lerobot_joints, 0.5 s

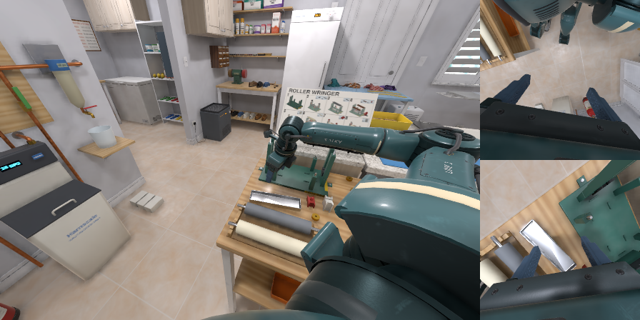R joints 97 92 -100 115 -103 78 16, 389 -464 118, 22 -11 -97, 14 -98 14, 79. L joints 153 38 -101 113 -34 98 -106, 260 124 418, 0 0 -100, 0 100 0, 110. Torso joints 383. Base. Head -39 34. Camera 98 -55 509, 64 -51 -57, -62 -78 0
{"right_j1.pos": 96.7, "right_j2.pos": 92.0, "right_j3.pos": -100.1, "right_j4.pos": 114.8, "right_j5.pos": -102.6, "right_j6.pos": 77.7, "right_j7.pos": 15.6, "right_grip.pos": 72, "left_j1.pos": 153.3, "left_j2.pos": 38.0, "left_j3.pos": -101.0, "left_j4.pos": 112.6, "left_j5.pos": -33.5, "left_j6.pos": 98.4, "left_j7.pos": -106.0, "left_grip.pos": 100, "t1.pos": 383.3, "forward.pos": 0.0, "left.pos": 0.0, "turn_left.pos": 0.0, "pan.pos": -38.6, "tilt.pos": 34.5}

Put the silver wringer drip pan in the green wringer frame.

{"right_j1.pos": 94.0, "right_j2.pos": 91.9, "right_j3.pos": -99.2, "right_j4.pos": 113.6, "right_j5.pos": -92.9, "right_j6.pos": 84.1, "right_j7.pos": -14.2, "right_grip.pos": 72, "left_j1.pos": 153.3, "left_j2.pos": 38.0, "left_j3.pos": -101.0, "left_j4.pos": 112.6, "left_j5.pos": -33.5, "left_j6.pos": 98.4, "left_j7.pos": -106.0, "left_grip.pos": 100, "t1.pos": 383.3, "forward.pos": 0.0, "left.pos": 0.0, "turn_left.pos": 0.0, "pan.pos": -38.6, "tilt.pos": 34.5}
